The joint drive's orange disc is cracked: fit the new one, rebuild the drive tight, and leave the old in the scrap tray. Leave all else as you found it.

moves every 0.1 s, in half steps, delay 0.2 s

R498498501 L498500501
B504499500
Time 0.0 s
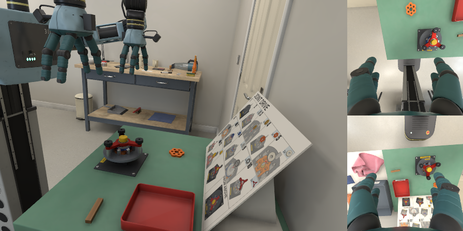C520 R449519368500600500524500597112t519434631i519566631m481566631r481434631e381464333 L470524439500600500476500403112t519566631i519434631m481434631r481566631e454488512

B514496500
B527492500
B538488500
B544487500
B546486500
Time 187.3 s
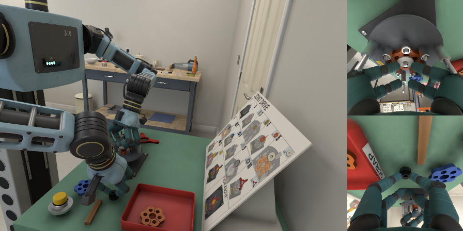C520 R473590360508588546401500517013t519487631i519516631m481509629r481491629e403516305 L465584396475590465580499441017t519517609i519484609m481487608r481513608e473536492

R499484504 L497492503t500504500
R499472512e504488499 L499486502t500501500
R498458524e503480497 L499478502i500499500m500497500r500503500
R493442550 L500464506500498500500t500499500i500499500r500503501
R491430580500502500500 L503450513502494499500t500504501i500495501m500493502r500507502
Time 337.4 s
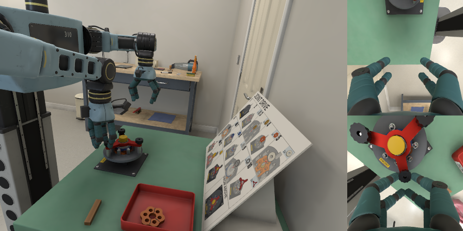C520 R455575388500600499550500414020t519482631i519518631m481507627r481493627e429503318 L478555452500600500402500520059t518538631i519462631m481462631r481538631e467504527

R506500522500664500500t500504499i500497499m500505502r500495502e518506517
R511498520500664500500i500498499m500504501r500496501
R516498517500664500500t500505499i500497499
R515500512500638500500i500496499m500500499r500500499
R509500506500592500500t500507498i500492498m500496499r500504499
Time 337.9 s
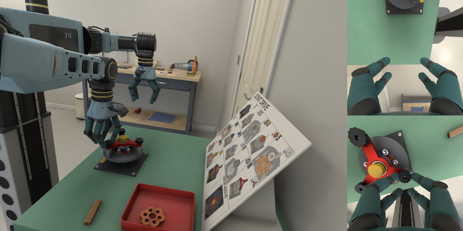C520 R456575393499600500445500417022t518481632i519519631m481513630r481486630e433506321 L478555452500600500402500520059t518538631i519462631m481462631r481538631e467504527

Rt500508497i500491497m500495498r500505498
Rt501507498m500496499r500504499
Rt501506498i499493498m500499500r500501500
Rt501505499i499495499m500503501r500498501
R497500497500492500500t500503499i499496499m500503501
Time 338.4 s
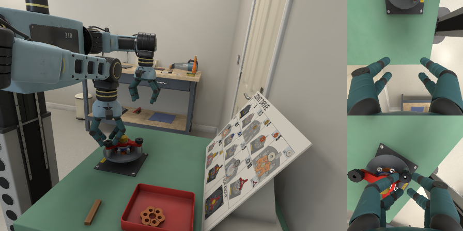C520 R458575394499600501407499464021t518482631i519519631m481510629r481489629e434507323 L478555452500600500402500520059t518538631i519462631m481462631r481538631e467504527

R491500494500452500500t500501500i500499500m500501500r500499500
R484500490500408500500t500499500i500501500
R481500485500372500500t500497500i500503500m500501500r500498500e490486489
R482500481500354500500t500495500i500505500m500504500r500496500
R485498479500350500500i500504500
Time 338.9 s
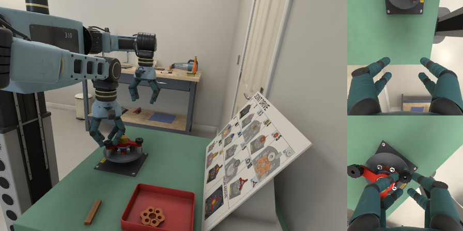C520 R457575394499600500415499448023t519481632i519520631m481512629r481488629e434507322 L478555452500600500402500520059t518538631i519462631m481462631r481538631e467504527

R489498478500348500500i500501500
R496498476500348500500m500505501r500495501
R500500475500346500500t500500499m500506501r500494501
R506500477500346500500r500494502e487488488
R510500478500346500500t500501500m500505501e489484489
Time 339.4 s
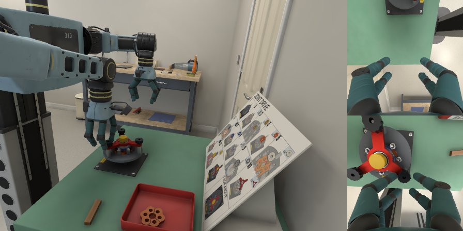C520 R455575390499600500498500400031t519476632i519523631m481516629r481484629e431505319 L478555452500600500402500520059t518538631i519462631m481462631r481538631e467504527

R513498483500348500500r500497501
R516498486500348500500
R519500491500348500500
R522500494500346500500
R523500500500346500500
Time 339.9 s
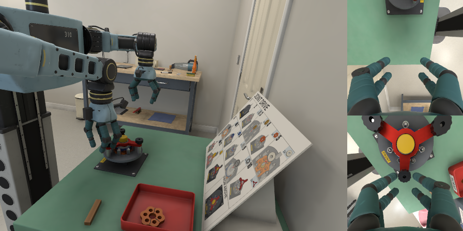C520 R457575386500600499586500448030t519477631i519523631m481522631r481478631e429502318 L478555452500600500402500520059t518538631i519462631m481462631r481538631e467504527

R522500504500354500500
R515498504500394500500
R507498504501438498500
hold
hold
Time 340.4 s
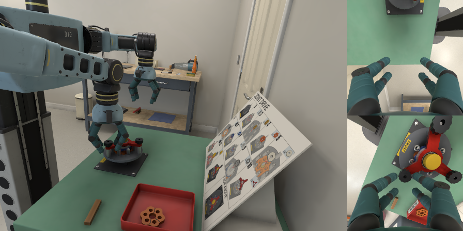C520 R461575386500600499590500543030t519477632i519523631m481523631r481477631e430502319 L478555452500600500402500520059t518538631i519462631m481462631r481538631e467504527

hold
hold
R498500499t500506500i500494500m500496501r500505500
hold
Rt500506500m500495500r500505500
Rt500501500i500499500m500494500r500505500
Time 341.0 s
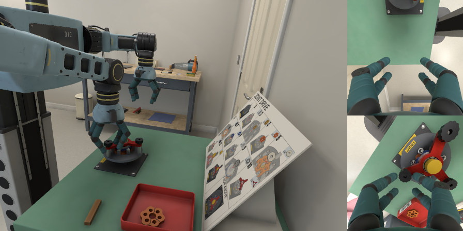C520 R462575386501600500585499553028t519478632i519522631m481522631r481478631e430502319 L478555452500600500402500520059t518538631i519462631m481462631r481538631e467504527

Rt500506498i500492497m500493498r500506498
Rt500514494i500479491m500482492r500517492
Rt500522490i500468484m500473485r500527486
Rt500523489i500466482m500474485r500526485
R494498498500520500500t500523489i500466482m500481489r500519489e498496499
